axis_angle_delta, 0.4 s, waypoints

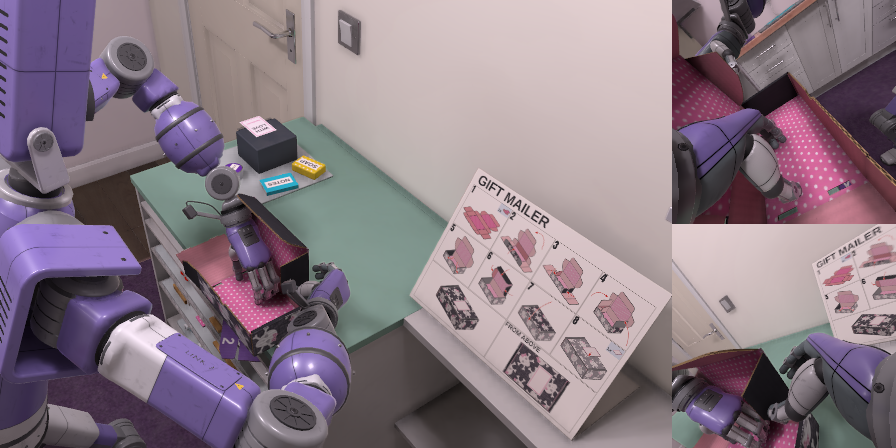R 470 -95 929, -1 89 -46, 100 3 3, 47, tips 14 13 124, 21 75 125, 4 75 125, -12 76 122. L 420 52 817, -4 0 -100, -5 100 0, 65, tips 15 -9 124, 21 -91 126, 5 -87 124, -13 -92 121. Base. Camera -14 -875 1817, 45 63 -64, 82 -57 1

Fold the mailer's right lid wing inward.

right position: 0.5 1.8 0.1; rotation: -0.18 0.79 -0.59 0.2; gripper: 3.4; thumb: 0.1 0.6 0.0; index: 0.0 -0.7 0.0; middle: 0.0 -0.8 0.0; ring: 0.0 -0.9 0.0
left position: -0.2 0.4 -1.4; rotation: -0.33 0.93 0.12 0.7; gripper: 7.3; thumb: 0.0 0.6 0.0; index: 0.0 0.0 0.0; middle: -0.1 -0.4 0.1; ring: 0.0 0.0 0.0
